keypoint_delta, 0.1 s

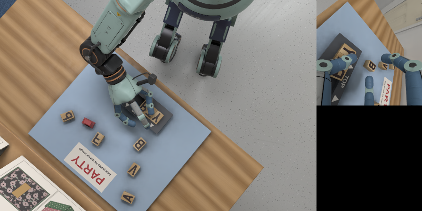R -47 1297 111, 44 57 -69, -59 -40 -71, 54, tips 0 -35 146, 30 17 146, -30 17 147. Base. Camera 1386, 0 99 12, 100 0 0

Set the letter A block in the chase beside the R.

R509494472481503480460498490t500500500i500500500m500500500
